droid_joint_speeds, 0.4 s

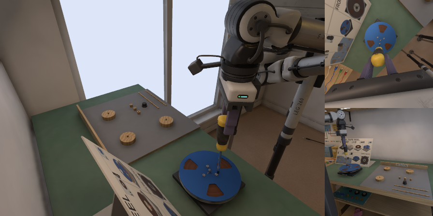R joints -58 116 74 97 61 102 11, 702 22 240, -1 0 -100, -84 -54 0, 31. Torso joints 549. Camera 1074 124 520, -66 -52 -55, -61 79 -1

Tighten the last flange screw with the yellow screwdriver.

[-0.03, -0.01, -0.03, 0.02, -0.01, 0.01, -2.24, 0.80, -0.004]
